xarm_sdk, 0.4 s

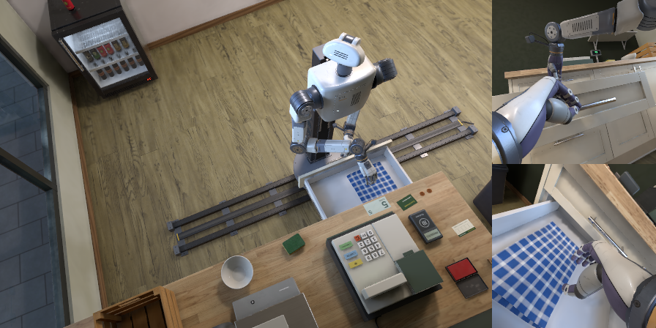R 385 44 758, 6 1 -100, 98 19 6, 55, tips 15 12 124, 21 82 125, 4 82 125, -12 83 122, -27 85 109. L 157 18 660, 62 -66 -42, -55 1 -83, 0, tips 14 -44 122, 21 -49 124, 5 -58 126, -12 -58 122, -27 -57 110. Base. Camera 1022 -691 2579, -48 6 -87, 35 93 -13
right.set_servo_cartesian([385.0, 43.6, 758.0, 176.8, 0.0, 101.0])
right.set_gripper_position(491)
right.move_thumb(14.9, 11.7, 124.4)
right.move_index(21.0, 82.3, 125.2)
right.move_middle(4.0, 82.1, 125.1)
right.move_ring(-12.4, 82.8, 121.8)
right.move_little(-27.3, 84.6, 109.3)
left.set_servo_cartesian([157.3, 18.4, 659.9, -116.5, -21.2, -126.5])
left.set_gripper_position(0)
left.move_thumb(13.8, -44.4, 122.0)
left.move_index(21.4, -49.1, 124.4)
left.move_middle(4.9, -58.0, 126.1)
left.move_ring(-12.5, -57.7, 122.1)
left.move_little(-27.4, -57.2, 109.6)
base.move(0.0, 0.0, 0.0)

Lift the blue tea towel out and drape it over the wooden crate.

right.set_servo_cartesian([383.7, 94.4, 689.9, 180.1, 0.1, 98.2])
right.move_thumb(15.1, 11.4, 124.4)
right.move_index(20.9, 82.5, 125.2)
right.move_middle(4.0, 82.3, 125.2)
right.move_ring(-12.5, 82.5, 121.7)
right.move_little(-27.3, 85.3, 109.4)
left.set_servo_cartesian([157.7, 15.7, 657.1, -116.6, -21.6, -126.6])
left.move_thumb(20.6, -75.9, 103.1)
left.move_index(18.7, -31.4, 114.6)
left.move_middle(5.0, -42.9, 119.1)
left.move_ring(-11.7, -51.2, 119.6)
left.move_little(-26.6, -55.1, 109.1)
base.move(0.0, 0.2, 0.0)
